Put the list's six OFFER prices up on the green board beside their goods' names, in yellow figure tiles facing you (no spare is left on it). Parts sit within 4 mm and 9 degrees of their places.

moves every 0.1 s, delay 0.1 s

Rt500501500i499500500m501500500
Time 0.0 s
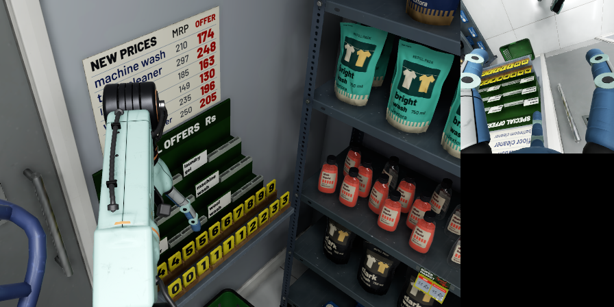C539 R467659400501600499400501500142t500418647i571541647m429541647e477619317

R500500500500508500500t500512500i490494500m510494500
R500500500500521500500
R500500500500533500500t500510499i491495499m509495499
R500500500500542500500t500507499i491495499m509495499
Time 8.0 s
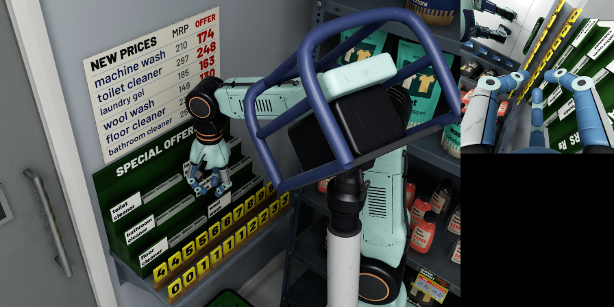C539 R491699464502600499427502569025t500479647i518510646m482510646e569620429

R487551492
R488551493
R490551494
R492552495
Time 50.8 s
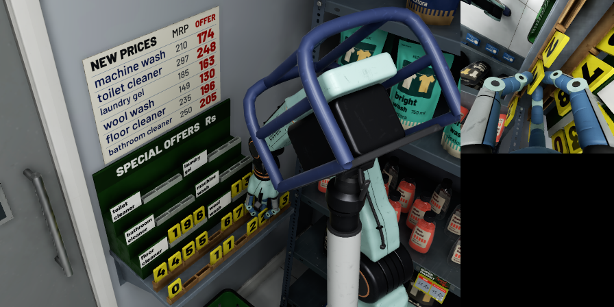C539 R526758503501600499427501568013t500485647i512507647m488507647e555630454

Ri495497499m505497499
Rt500501499i494497499m506496499
R500499501i494496499m501499499
R500493500t500505498i497497498m503497498
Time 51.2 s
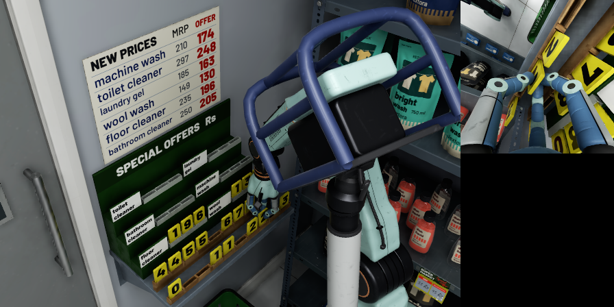C539 R526758503501600499427501568006t500486648i508505647m493505647e555630454

R499484500t500511495i491494493m510494493
R494472501t500516493i485491489m517490489
R487462501t500516492i484489488m517489488
R476461498
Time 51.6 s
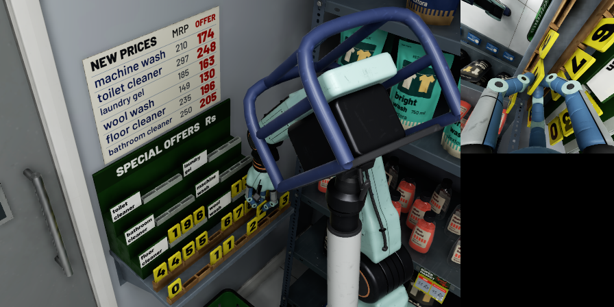C539 R525749504501600499427501568002t500488647i506505646m494505646e557627451

R465464495
R457471491499500501500
R454475488
R453479486
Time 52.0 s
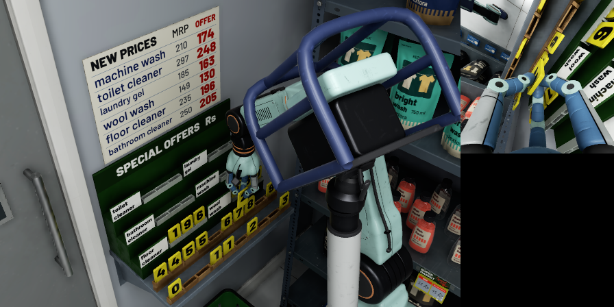C539 R509734501500600499427501568002t500488647i506505646m494505646e557625445

R451481484
R452484484
R451487484499500501500
R450489484
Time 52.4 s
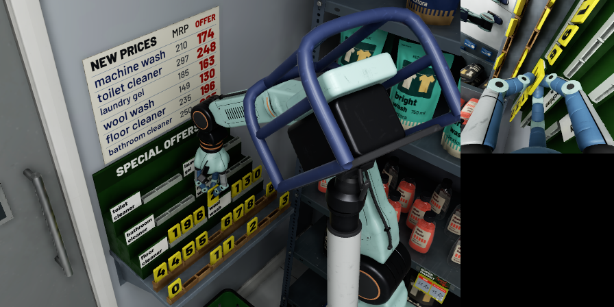C539 R488726494501600499427501568002t500488647i506505646m494505646e551627445

R449491484
R450495486
R452500488
R460509494500500502500
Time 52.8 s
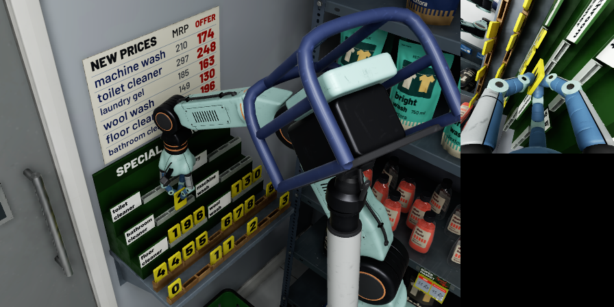C539 R466723487500600499427501568002t500488647i506505646m494505646e539633447

R470516499
R484516501
R494512501
R500506500
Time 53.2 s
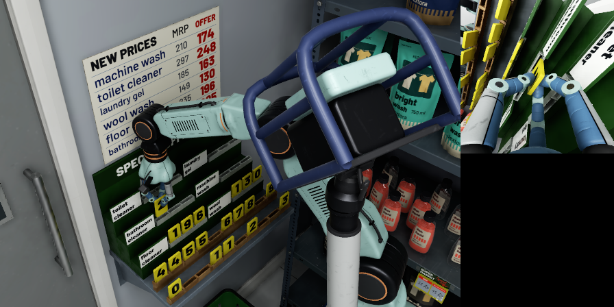C539 R455729486499600499427500568002t500488647i506505646m494505646e530640449

R501502500
hold
Rt500516491i485490489m515490489
R500501500
R500502500500500499500
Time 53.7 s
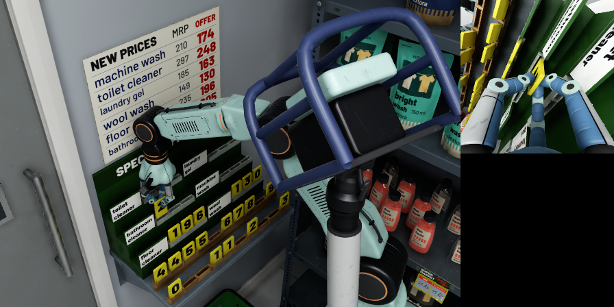C539 R455730486499600499427500568002t500488647i506505646m494505646e529640449

R499504499501501498500
R499507499
R500509499
R500509500
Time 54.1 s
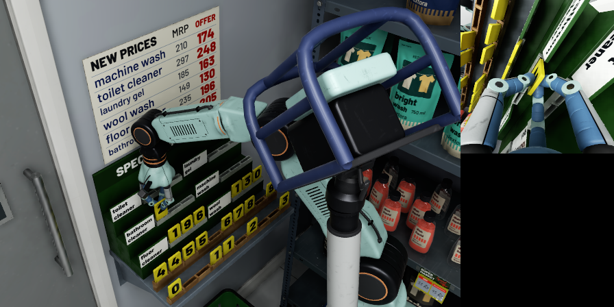C539 R455732486500600500428501569002t500488647i506505646m494505646e528641449

R500509500t500512494i489492493m511492493
R500506500t500504498i496497498m504497498
Rt500499500i501501500m499500500
Rt500497500i503501500m497501500
